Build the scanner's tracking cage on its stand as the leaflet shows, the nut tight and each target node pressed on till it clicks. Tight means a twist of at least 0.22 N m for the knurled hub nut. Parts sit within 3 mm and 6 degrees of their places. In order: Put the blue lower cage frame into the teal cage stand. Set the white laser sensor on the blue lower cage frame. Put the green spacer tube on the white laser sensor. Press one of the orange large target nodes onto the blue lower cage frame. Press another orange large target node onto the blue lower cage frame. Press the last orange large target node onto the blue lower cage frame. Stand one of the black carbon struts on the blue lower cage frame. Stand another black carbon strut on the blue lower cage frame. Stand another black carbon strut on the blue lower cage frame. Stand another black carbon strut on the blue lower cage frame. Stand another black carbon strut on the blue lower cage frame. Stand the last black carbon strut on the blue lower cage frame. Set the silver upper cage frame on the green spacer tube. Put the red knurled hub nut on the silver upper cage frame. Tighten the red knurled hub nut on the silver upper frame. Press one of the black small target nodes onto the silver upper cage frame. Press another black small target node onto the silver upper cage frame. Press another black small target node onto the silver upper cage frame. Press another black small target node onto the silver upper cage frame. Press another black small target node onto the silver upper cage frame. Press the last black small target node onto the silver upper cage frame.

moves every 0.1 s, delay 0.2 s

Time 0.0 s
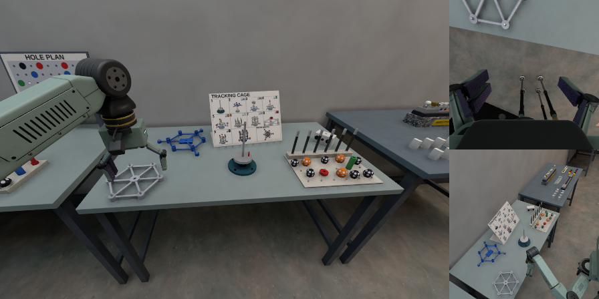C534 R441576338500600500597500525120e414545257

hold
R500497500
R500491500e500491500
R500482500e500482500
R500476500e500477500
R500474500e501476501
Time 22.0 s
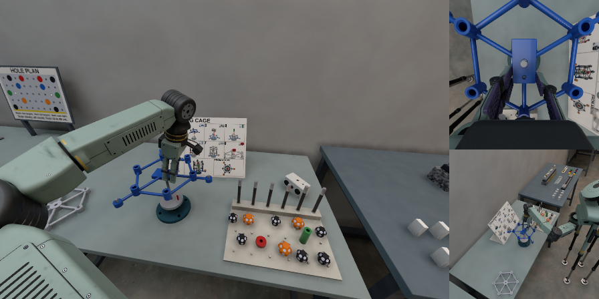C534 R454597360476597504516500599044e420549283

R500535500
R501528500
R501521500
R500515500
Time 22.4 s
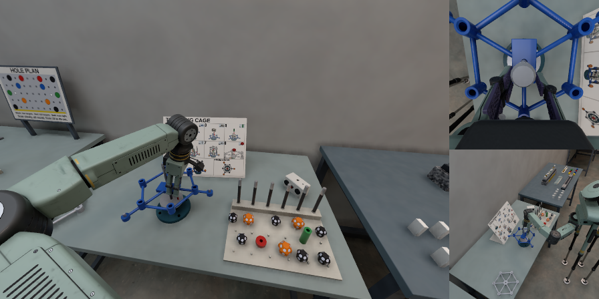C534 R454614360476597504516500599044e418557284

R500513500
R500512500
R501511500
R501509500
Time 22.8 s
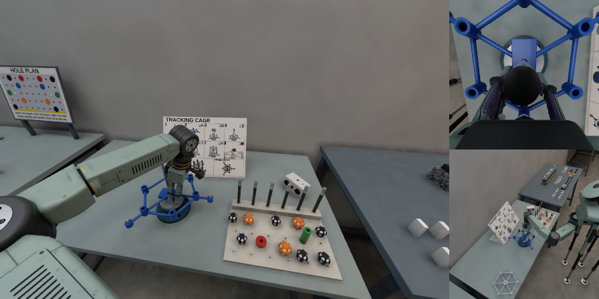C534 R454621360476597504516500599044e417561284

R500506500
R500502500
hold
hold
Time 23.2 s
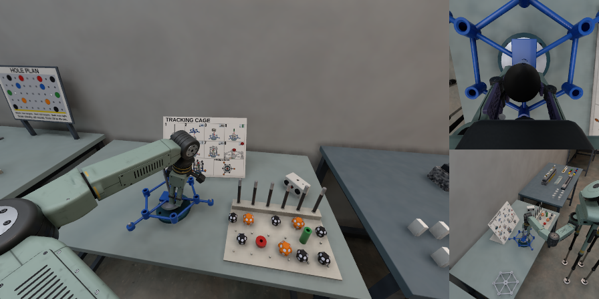C534 R455625360476597504516500599044e416563285

R500501500500500499511
hold
hold
hold
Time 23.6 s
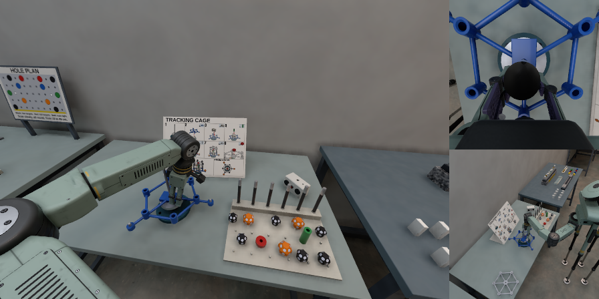C534 R455625361476597504516500599047e416563285

R501497499
R502490499
R504483500
R508478501
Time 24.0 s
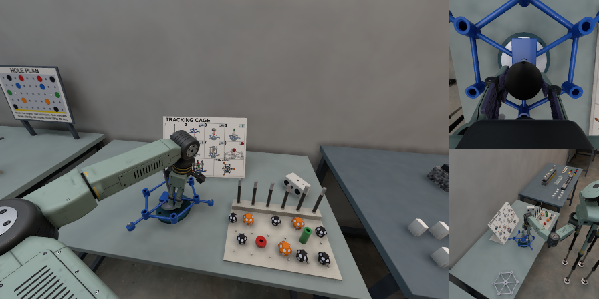C534 R455624360476597504516500599055e416563285

R515478505
R525483511500502500500
R534490517500504500508
R541495523500506500500
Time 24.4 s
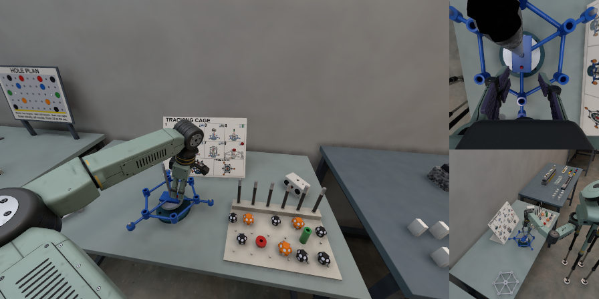C534 R460615362476597504516500599055e418559287

R546497526500508500500
R546500526500510500500
R547501526500511499500
R547502526500511499500
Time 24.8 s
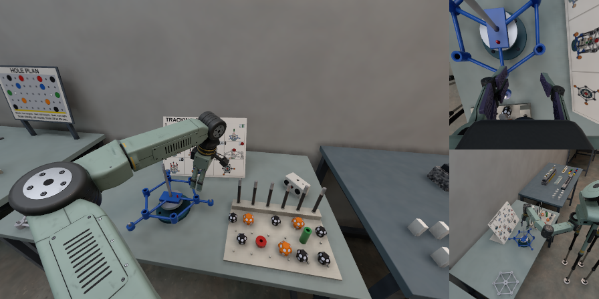C534 R478613372477597506526500597063e428557301

R548503523501511499500
R551503519501512499500
R552502515501512500500e534506525
R551502511500511500500
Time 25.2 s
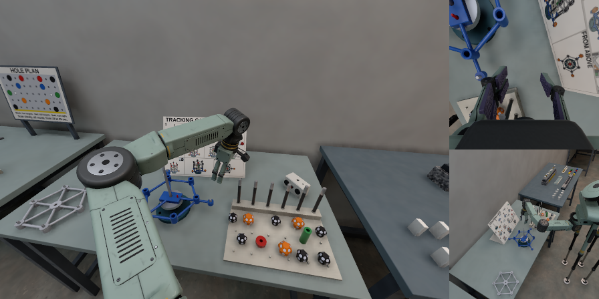C534 R499614382479597509542500591063e442558315

R554503508500511499500
R554503505501511499500
R553503502501511499500
R553503500500512499500
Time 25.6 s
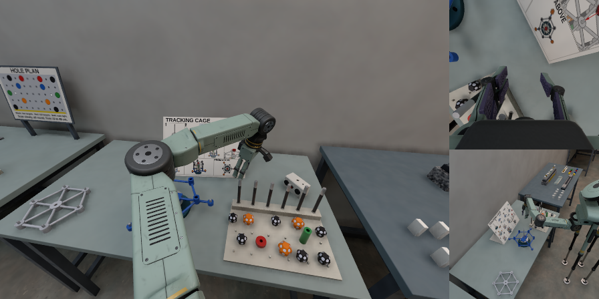C534 R522615387481597512556500583063e458560325

R553503499500512499500
R553502497500511500500
R554502495500511499500
R553502494500511499500
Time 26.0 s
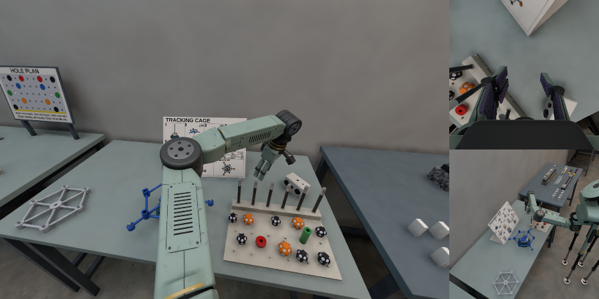C534 R545617387484598515570500572063e474561331

R552503493501511499500
R552503492501511499500
R547502492500510499500
R540501492500509500500
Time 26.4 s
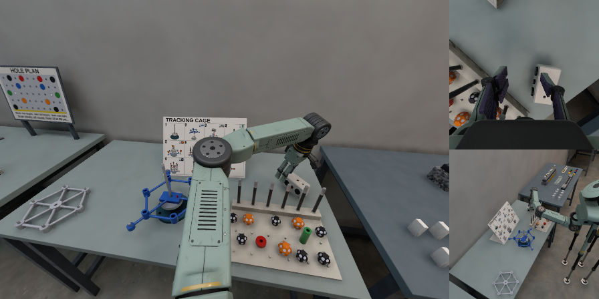C534 R568618384487598517580500559063e492562334

R529501494500506500500
R520501496500504499500
R509501498500502499500
R503500499
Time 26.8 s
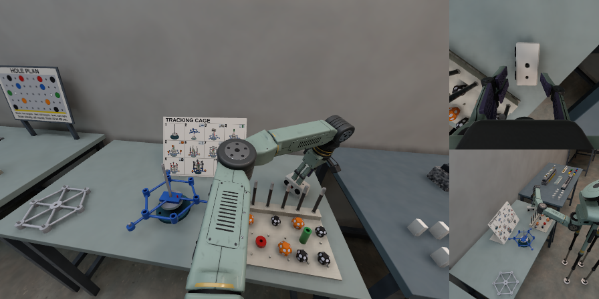C534 R583618381489598518587500550063e507564333

R501500500
hold
hold
hold
R500505500
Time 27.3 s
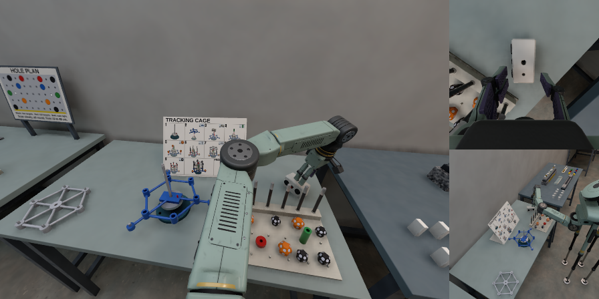C534 R585619381490598518587500549063e508564333

R500512500501501500500
R499518500
R499520500
R500518500
R500511500
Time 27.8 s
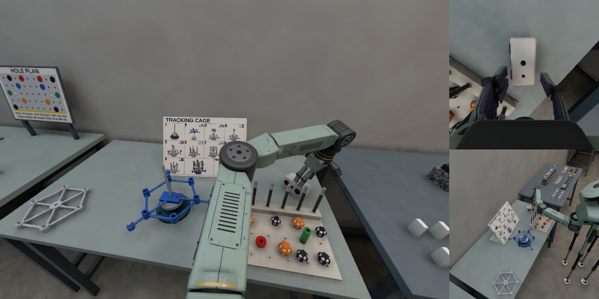C534 R585623381490598519588499548063e508566334

R500505500
hold
hold
R500500500500500500460
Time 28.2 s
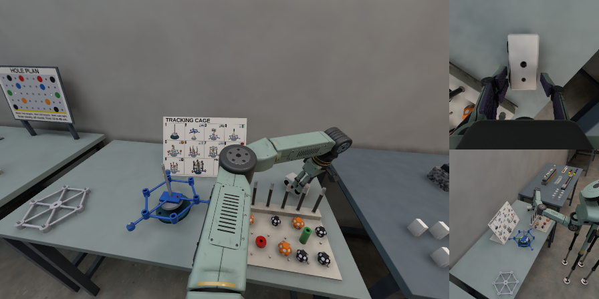C534 R585628381490598519588499548063e507568334

R500500500500500500460
R500500500500500500460
R500500500500500500460
R500500500500500500460
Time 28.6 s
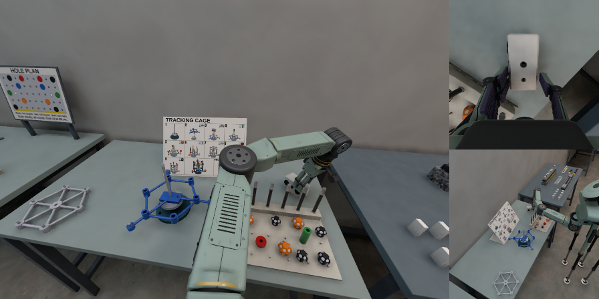C534 R585628381490598519588499548056e507568334

R500500500500500500490
R500500500500500500490
R500500500500500500490
hold
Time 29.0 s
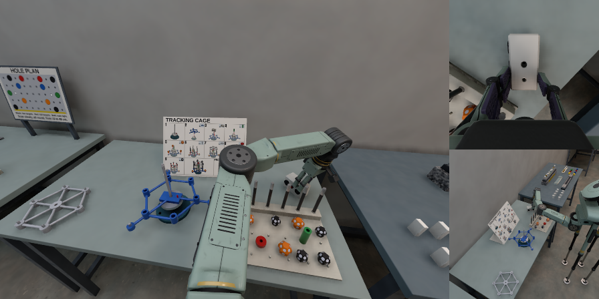C534 R585628381490598519588499548052e507568334

hold
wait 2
R500494500
R497487500
R488479500500499500500
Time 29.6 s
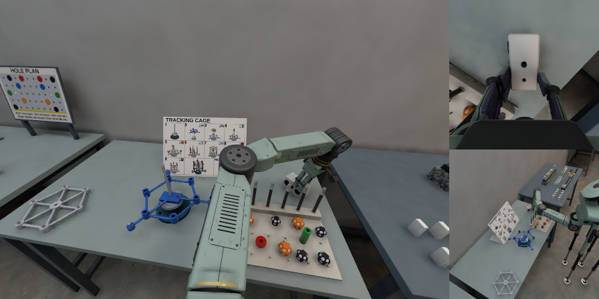C534 R585628381490598519588499548052e507568334

R476474499
R464470498500497500500
R455470498500494501500e461486498
R451471498500492501500
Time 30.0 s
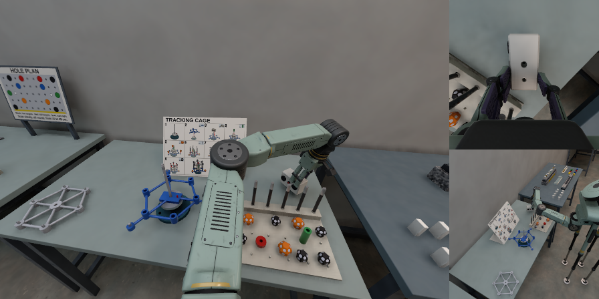C534 R578620380491598518587499549052e502565334

R450473499500490501500
R449474499500489501500
R449474498500489500500
R450476498500490500500
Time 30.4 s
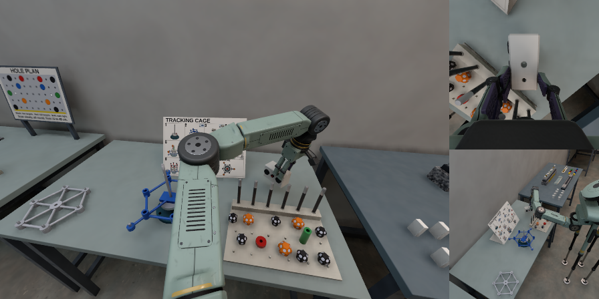C534 R557609380488598517580500560052e485559332

R449476498500489501500
R449476498500489501500
R448476498500489501500
R448476498500489501500
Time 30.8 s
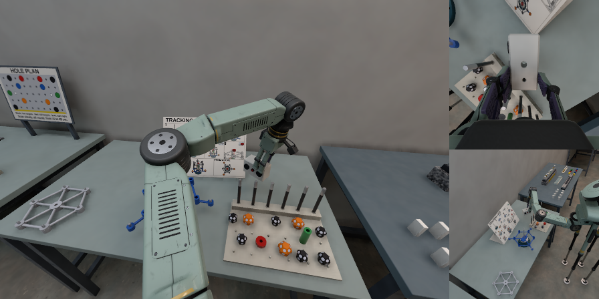C534 R535599379486598515570499572052e468553327

R449477497500489501500
R448476497500489500500
R449477496500490500500
R448476496500490501500
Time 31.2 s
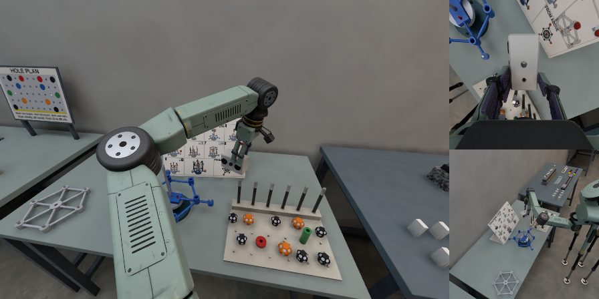C534 R513589378483598512557500582052e454548318

R450477495500490501500
R449476493500489501500
R451477491500489501500
R450477489500489501500
